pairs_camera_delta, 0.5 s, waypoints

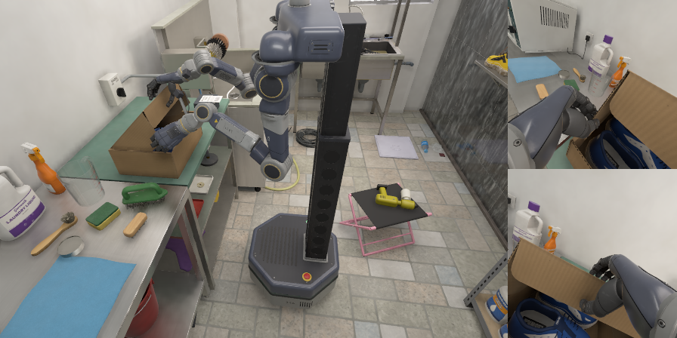R -376 -276 1129, -39 79 47, -92 -38 -14, 55, tips 16 14 124, 21 82 125, 4 86 125, -13 82 122, -28 84 109. L -363 -108 1054, -59 19 78, 61 -53 59, 0, tips 14 -38 124, 21 -54 125, 5 -52 125, -12 -52 120, -27 -51 110. Base. Camera 1616, -5 -77 -64

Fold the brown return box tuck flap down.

R: position x=-6 y=+1 z=+3 rotation rx=+0.9 ry=-4.4 rz=+5.1 grip=-3 thumb thumb_x=-1 thumb_y=+4 thumb_z=+0 index index_x=+0 index_y=+0 index_z=+0 middle middle_x=+0 middle_y=+1 middle_z=+0 ring ring_x=+0 ring_y=+0 ring_z=+0 little little_x=+0 little_y=+0 little_z=+0 | L: position x=+2 y=+1 z=+1 rotation rx=+0.0 ry=+0.7 rz=+0.3 thumb thumb_x=-6 thumb_y=-25 thumb_z=-11 index index_x=-1 index_y=+21 index_z=-10 middle middle_x=+0 middle_y=+2 middle_z=-1 ring ring_x=+0 ring_y=+1 ring_z=-1 little little_x=+0 little_y=+0 little_z=+0 | base forward=+0 left=+0 turn_left=+0.0
